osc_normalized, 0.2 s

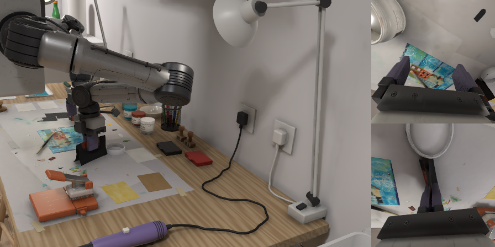R 237 -76 46, 4 -8 -100, 39 -92 9, 2. L 277 162 67, 0 0 -100, 40 -92 0, 94. Base. Camera -145 -1251 587, 50 79 -35, 86 -51 7

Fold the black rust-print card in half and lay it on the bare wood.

[0.021, -0.053, 0.118, 0.000, 0.000, 0.000, 1.00, 0.000, 0.000, 0.000, 0.000, 0.000, 0.000, -1.00, 0.000, 0.000, 0.000]
